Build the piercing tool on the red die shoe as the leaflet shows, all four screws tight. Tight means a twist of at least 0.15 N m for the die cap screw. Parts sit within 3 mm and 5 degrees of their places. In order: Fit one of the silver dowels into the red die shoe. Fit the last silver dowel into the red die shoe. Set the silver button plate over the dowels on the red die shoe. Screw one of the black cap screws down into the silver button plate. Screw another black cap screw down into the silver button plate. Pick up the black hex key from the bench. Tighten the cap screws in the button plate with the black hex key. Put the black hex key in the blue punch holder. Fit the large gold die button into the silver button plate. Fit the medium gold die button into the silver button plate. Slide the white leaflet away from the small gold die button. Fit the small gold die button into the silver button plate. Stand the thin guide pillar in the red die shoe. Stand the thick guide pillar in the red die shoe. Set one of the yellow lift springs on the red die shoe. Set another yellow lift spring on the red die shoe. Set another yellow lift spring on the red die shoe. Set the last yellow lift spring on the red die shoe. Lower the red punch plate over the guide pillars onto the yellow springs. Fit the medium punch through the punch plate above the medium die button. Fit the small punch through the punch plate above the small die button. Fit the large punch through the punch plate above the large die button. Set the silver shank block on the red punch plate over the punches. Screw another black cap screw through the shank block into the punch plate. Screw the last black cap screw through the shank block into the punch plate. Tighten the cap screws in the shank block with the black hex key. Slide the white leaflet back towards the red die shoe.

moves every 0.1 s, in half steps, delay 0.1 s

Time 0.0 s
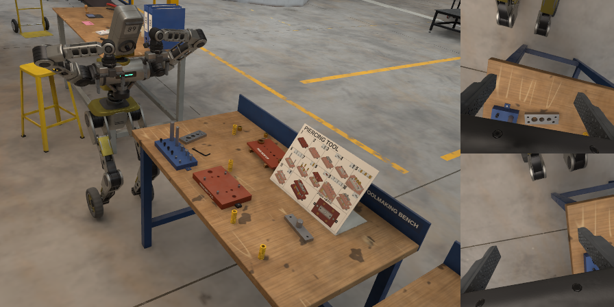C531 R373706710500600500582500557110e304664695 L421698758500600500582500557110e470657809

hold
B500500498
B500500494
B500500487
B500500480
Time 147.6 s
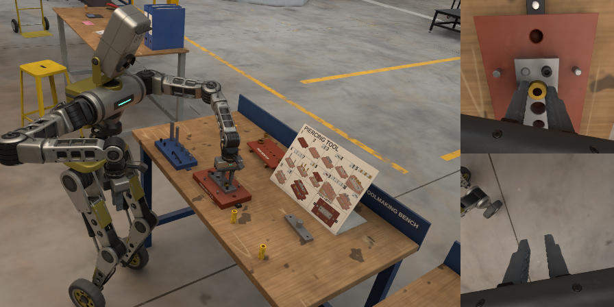C531 R429718509500600500555500417022e357667504 L520752600500600501405500468026e496675664

hold
L498504500
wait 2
L500480502498496500500
L502458511496490499509
L519450546492476497500
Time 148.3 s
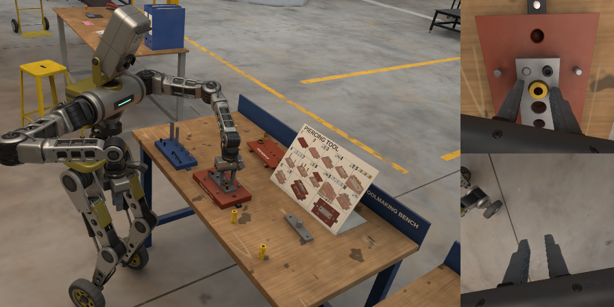C531 R429718509500600500555500417022e357667504 L521751601500600501406500467037e496674665

L533458584489464494500e501466599
L544476608487460492500e494478614
L548492619487460492500e483492619
L549500623489462492500e477500608
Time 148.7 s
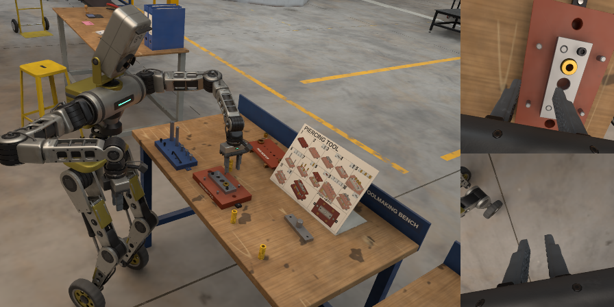C531 R429718509500600500555500417022e357667504 L527742617505600493416501446046e496668684

L551502624491464493500
L549502623491464491500
L551502624491464491500
L551502624494464489500
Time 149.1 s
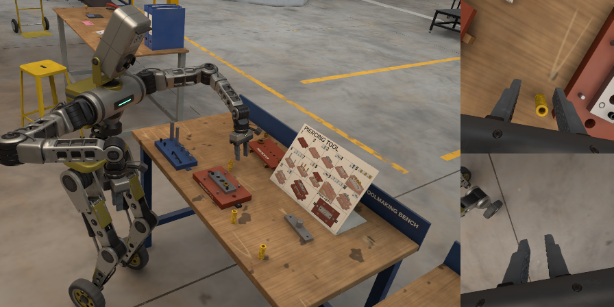C531 R429718509500600500555500417022e357667504 L539742644514598488435500424046e489669707

L551502625494462489500
L551502625494462489500e461504553
L551502627496464487500
L551500625496464485500
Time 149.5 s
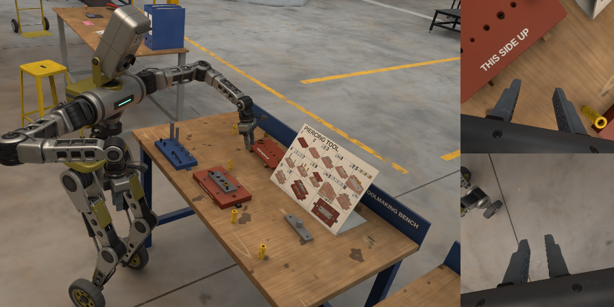C531 R429718509500600500555500417022e357667504 L550743672526596488460499408046e481671722

L551502627498462488500
L551502627498462488500
L551502627498464486500
L551502627500464486500
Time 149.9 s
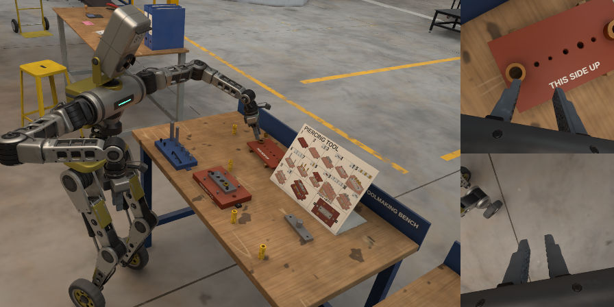C531 R429718509500600500555500417022e357667504 L561743701538592495487500401046e475674728

L549504625502462486500
L545516614502462486500
L537528597502464486500e524512473
L525536561504472490500
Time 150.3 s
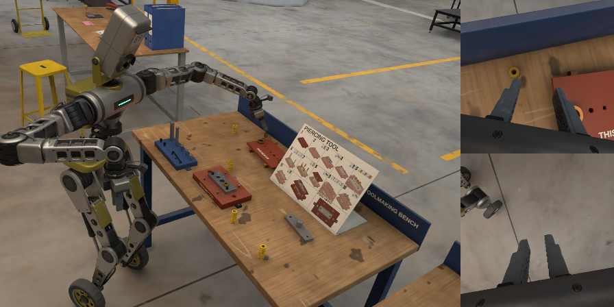C531 R429718509500600500555500417022e357667504 L572744728547588507516500401046e477677726

L514536527503482492500
L505526507
L502510502500496498500
L500502498500498500500
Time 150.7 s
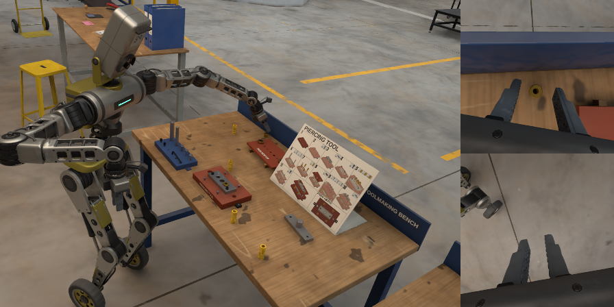C531 R429718509500600500555500417022e357667504 L575751737550585516531500405046e480680722

hold
L500502498
L504512499
L509522497
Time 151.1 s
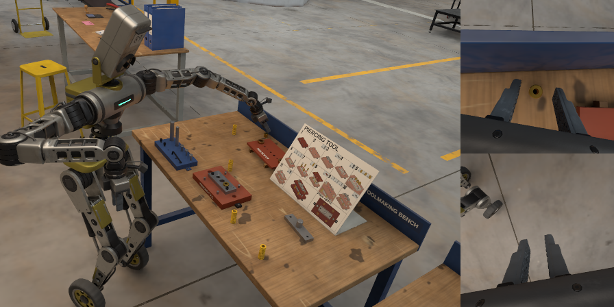C531 R429718509500600500555500417022e357667504 L576752737550585516531500405046e481680722

L507528497
L502526500
L500516502
hold
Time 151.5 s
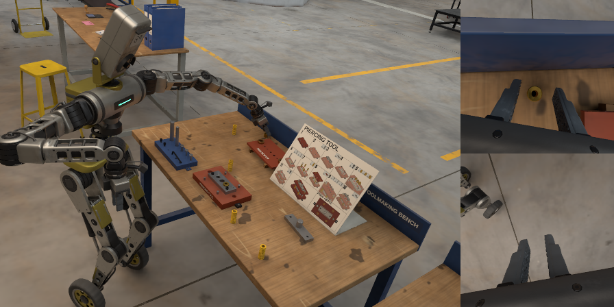C531 R429718509500600500555500417022e357667504 L577757737550585516531500405046e483683718

hold
L500500500500500500460
L500500500500500500460
L500500500500500500460
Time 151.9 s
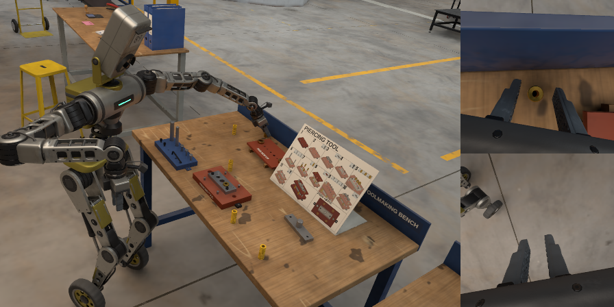C531 R429718509500600500555500417022e357667504 L577758737550585516531500405044e483684718

L500500500500500500479
hold
hold
L498476498500504500500
L498450489500510500500
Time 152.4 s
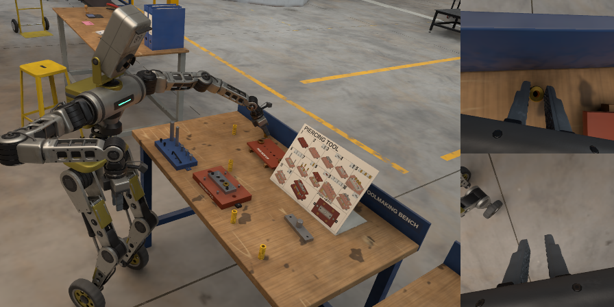C531 R429718509500600500555500417022e357667504 L577757737550585516531500405021e483684718

L486434463500516500500
L472430435500524500500
L460442409500528500500
L451460389500528500500
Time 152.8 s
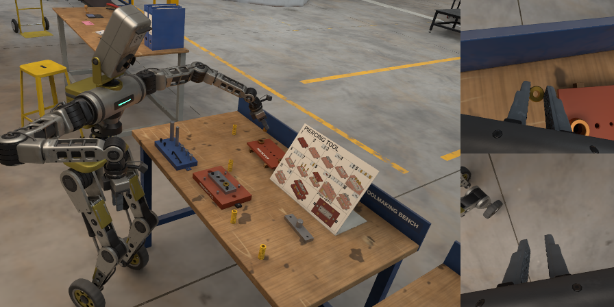C531 R429718509500600500555500417022e357667504 L572743727552585509517500401021e476676727

L446478378500526500500
L445488376500526502500
L445494376500526502500
L445496374498524502500
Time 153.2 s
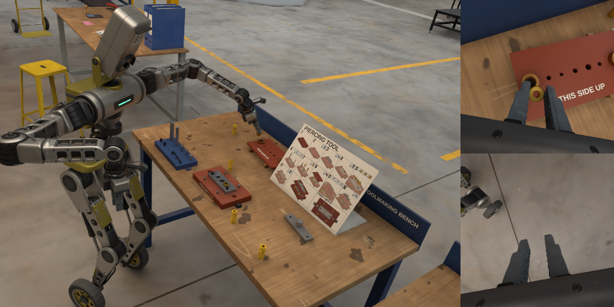C531 R429718509500600500555500417022e357667504 L560739700553585499496501400021e469675733

Re500502500 L443496374498524500500e512490490
L443496376500526500500
L445496376500526502500
L443498376500524502500
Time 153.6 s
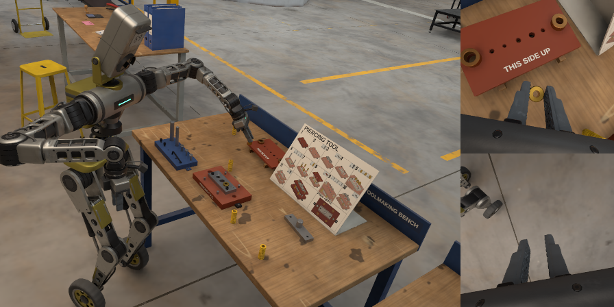C531 R429718509500600500555500417022e357668503 L548737672552585488478500403021e472673731

L445496376500524500500e539488460
L442496378500524500500e542482452
L442494378498524500500e543484444
Re498494500 L442494378500524502500e545488434
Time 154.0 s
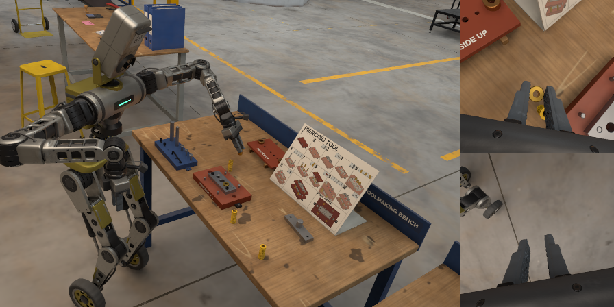C531 R429718509500600500555500417022e357668503 L535737645549585479460500408021e480671722

L444496378500524502500e547488422
L444500378500524500500e544492414
L449510389500526500500e535496416
L454524406498524500500
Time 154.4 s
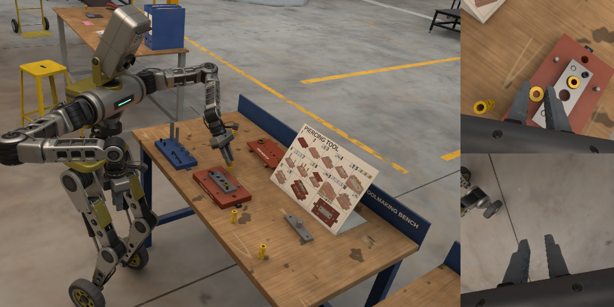C531 R429718509500600500555500417022e357667504 L522736617544585471444500417021e491668705

L469536438498518500500
L487542470500514500500
L495530491
L498512500
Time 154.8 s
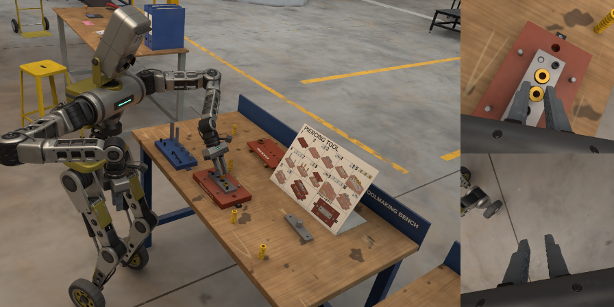C531 R429718509500600500555500417022e357667504 L517744606539585465433500425021e495671693

hold
hold
L502500500
L504504501498500500500
L504508501498500498500
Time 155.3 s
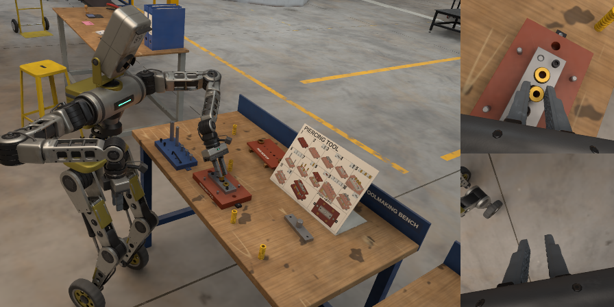C531 R429718509500600500555500417022e357667504 L517745606539585465433500425021e495672692

L504508501
L502508500
L500510500
L500510500
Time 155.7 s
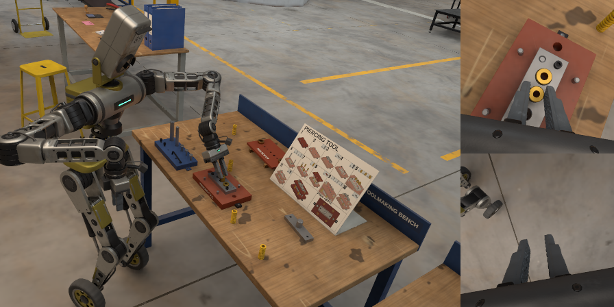C531 R429718509500600500555500417022e357667504 L517747606540584465433500425021e495673692

L500510500
L500512500
L500512500
L500508500
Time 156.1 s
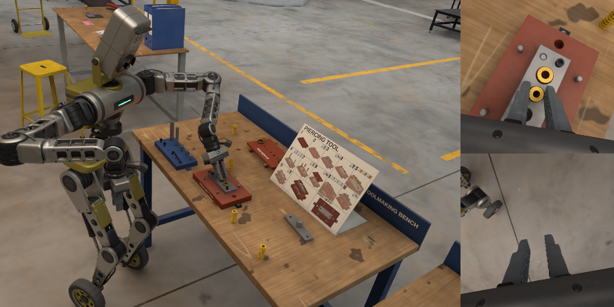C531 R429718509500600500555500417022e357668504 L517749606540585465433500425021e495675692

L500508500
L500508500
hold
L500502500500500500512
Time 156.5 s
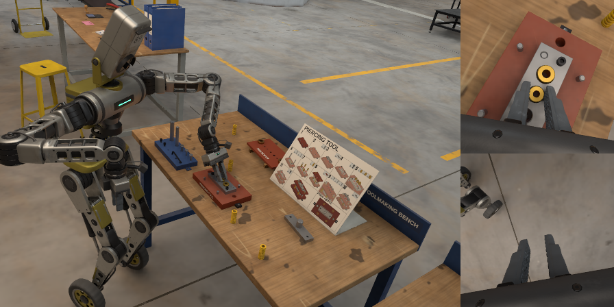C531 R429718509500600500555500417022e357667504 L517751606540584465433500425021e495676692

hold
hold
L500502500
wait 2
Re500498500 L500478500e500482502
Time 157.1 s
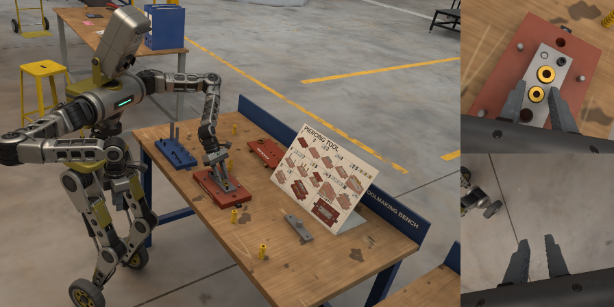C531 R429718509500600500555500417022e357667504 L517751606540584464433500425033e495676692

L500454500e497468504
Re498500500 L500444500
L500450502
L500468500
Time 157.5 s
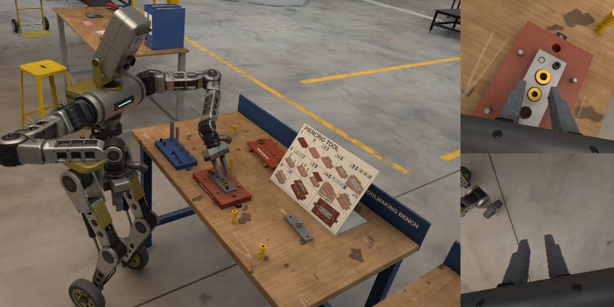C531 R429718509500600500555500417022e357668504 L517743606540584465433500425033e495670693

L500492500
hold
hold
hold
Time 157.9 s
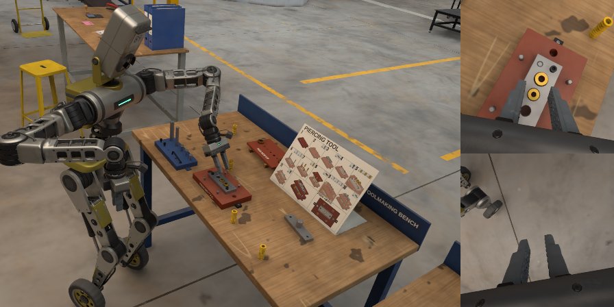C531 R429718509500600500555500417022e357667504 L517739606540584465433500425033e494668694

B500500492
B500500478
R498500500500502500500 L498500498 B500500463
B500500450
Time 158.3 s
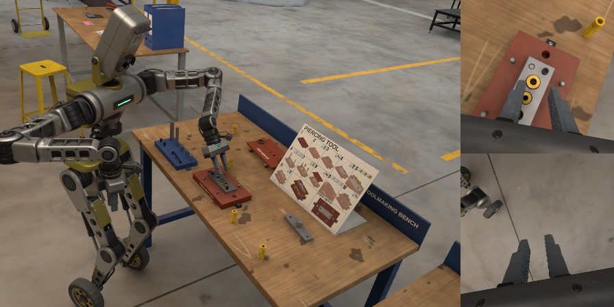C531 R424718507500600500551500414022e354667504 L516739600539584463430500429033e496668690

R498500500 B500500440
R498500500 L500500498500502500500 B500500434
B500500431
L498500500 B500500433
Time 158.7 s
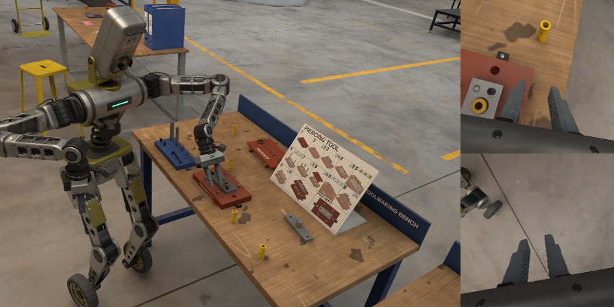C531 R399718502500600500533500406022e331667512 L508739576530584456417500444033e505668670

B500500438
R500500500 B500500447
B500500458
L502500502 B500500472
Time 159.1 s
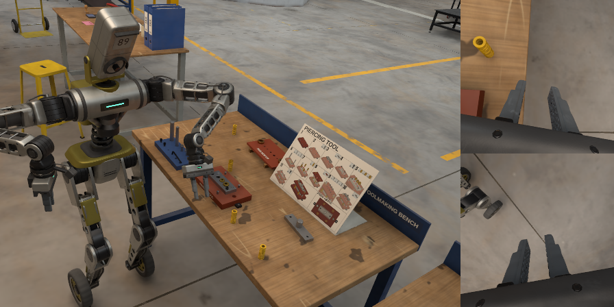C531 R375718502500600500516500401022e309668525 L495739555522584451408500460033e510668646

R502500500 B500500487
R504500501 L504500503 B504500498
B513500501
L502502498500498500500 B524500501
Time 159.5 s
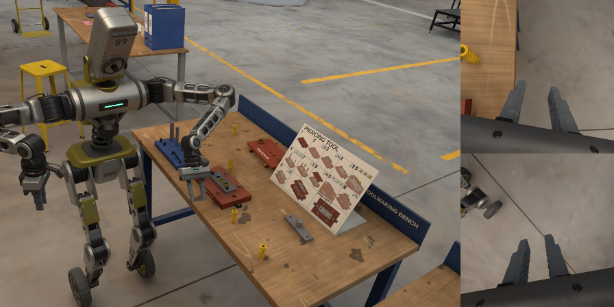C531 R372718502500600500512500401022e304667529 L494739551520584450407500463033e511668639

L501502496 B535500500
L500502498500500500500 B544500500
B551500499
B557500499
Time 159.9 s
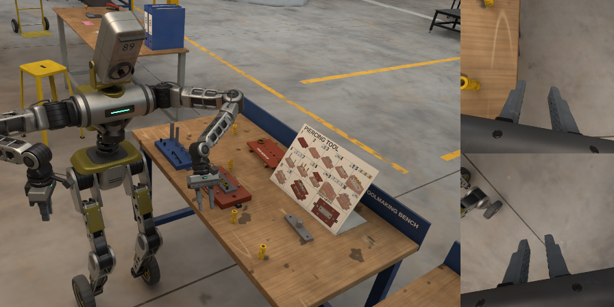C531 R382718488500600500512500401022e313667517 L504739537521584450407500462033e520668628

B562500500
B565500500
B565500500
B564500500
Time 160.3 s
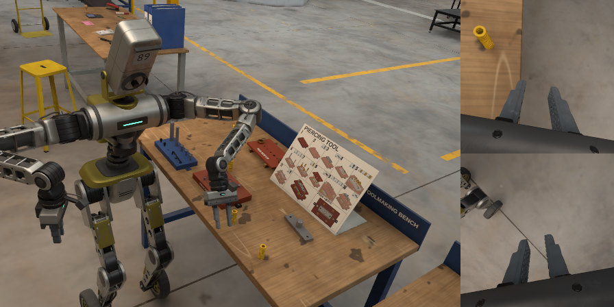C531 R399718466500600500512500401022e330667496 L521739515521584450407500462033e536668606

B561500500
B557500499
B551500499
B543500500
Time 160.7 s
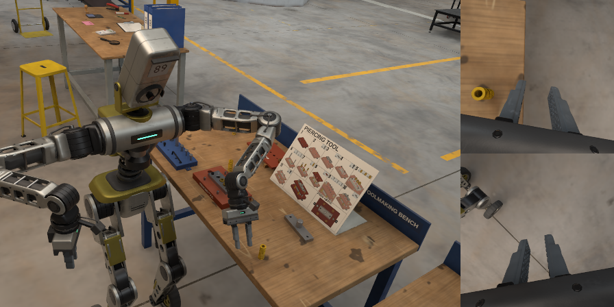C531 R415718444500600500512500401022e346667474 L537739493520584450407500463033e553668584

B533500500
B524500500
B514500500
B504500502
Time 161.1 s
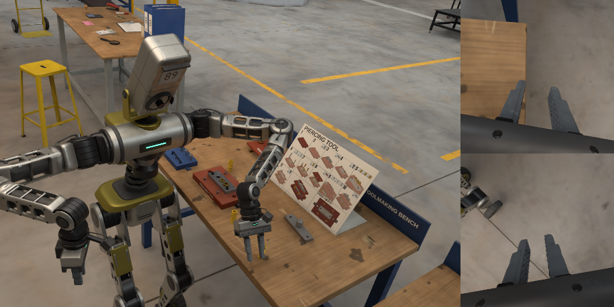C531 R423718433500600500512500401022e356667461 L545739482520584450407500463033e562668572

B499500510
B499500522
R502500498 B500500535
R504500499500498500500 L502502500 B501500546
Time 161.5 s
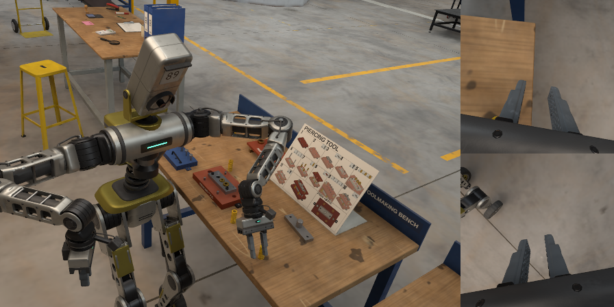C531 R429718433500600500517500401022e360667458 L549739487523584451409501458033e563668575

L502500502 B501500556
B500500564
R502500500 B500500569
L500500502 B500500572
